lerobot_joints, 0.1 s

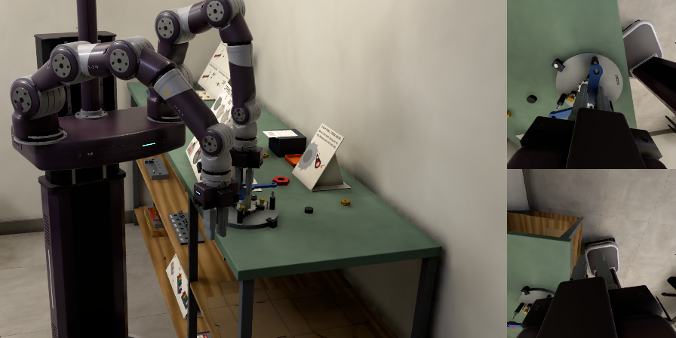R joints -28 52 15 65 0 48 29, 513 50 117, 1 0 -100, -1 -100 0, 21. L joints 24 8 49 114 -2 8 -71, 292 294 98, 1 1 -100, -76 -65 -1, 17. Torso joints 797. Base. Camera 1616 -700 756, -74 58 -34, 60 80 4
{"right_j1.pos": -27.9, "right_j2.pos": 52.1, "right_j3.pos": 15.2, "right_j4.pos": 64.7, "right_j5.pos": -0.3, "right_j6.pos": 47.6, "right_j7.pos": 28.6, "right_grip.pos": 22, "left_j1.pos": 24.2, "left_j2.pos": 7.9, "left_j3.pos": 49.3, "left_j4.pos": 113.9, "left_j5.pos": -2.1, "left_j6.pos": 8.3, "left_j7.pos": -71.5, "left_grip.pos": 19, "t1.pos": 797.1, "forward.pos": 0.0, "left.pos": 0.0, "turn_left.pos": 0.0}

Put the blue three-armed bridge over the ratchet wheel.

{"right_j1.pos": -27.9, "right_j2.pos": 52.2, "right_j3.pos": 15.2, "right_j4.pos": 64.7, "right_j5.pos": -0.3, "right_j6.pos": 47.6, "right_j7.pos": 28.6, "right_grip.pos": 22, "left_j1.pos": 23.9, "left_j2.pos": 9.2, "left_j3.pos": 50.0, "left_j4.pos": 112.9, "left_j5.pos": -2.8, "left_j6.pos": 7.2, "left_j7.pos": -70.5, "left_grip.pos": 11, "t1.pos": 797.1, "forward.pos": 0.0, "left.pos": -0.1, "turn_left.pos": 0.0}
